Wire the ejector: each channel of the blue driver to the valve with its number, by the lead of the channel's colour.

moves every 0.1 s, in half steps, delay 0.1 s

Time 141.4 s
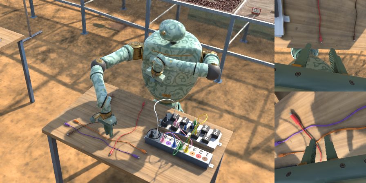C538 R467828565510598481425520563022e446762645 L524791633482596520416474547044e605741606

R508496428455470546500 L479568565550460460500
R513490432456470544500 L476568562547462463500e446586501
R517488442461474538500 L474572553542468470500e459620501
R513490460474482525500 L481582537527478480500e475624505
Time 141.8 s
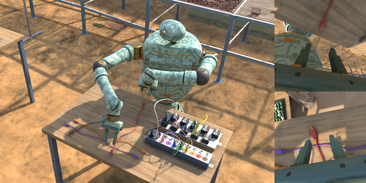C538 R468828550487586451408508539044e450762642 L520806646499585552401490513044e592754607

R510492478484490516500 L490588522514488488500e486600509
L496572511506494495500
R502496499 L500550503
L500526500
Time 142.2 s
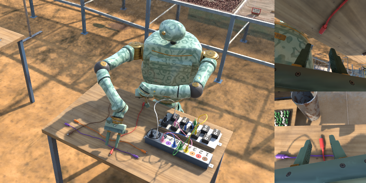C538 R470827544481577439405500530044e452763640 L517823651501576564400501501044e588775609

hold
hold
hold
hold
hold
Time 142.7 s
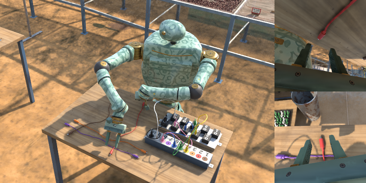C538 R470827544481577439405500531044e452763641 L517827651501577564400500501044e588777609

R498500501
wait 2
R500498500
hold
R501500502498500501477 L501502502500500500480
R503512500 L503512503500504500500
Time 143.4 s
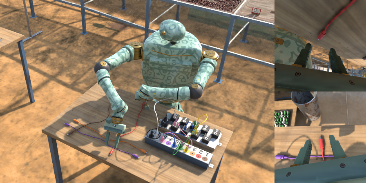C538 R470827544481577439405500531044e452763641 L517827651501577564400500501044e588777609

R503526500 L503526503500506500500
R504538499 L501538504500506500500
R503544500 L501544504500506500500
R501534502 L501534502
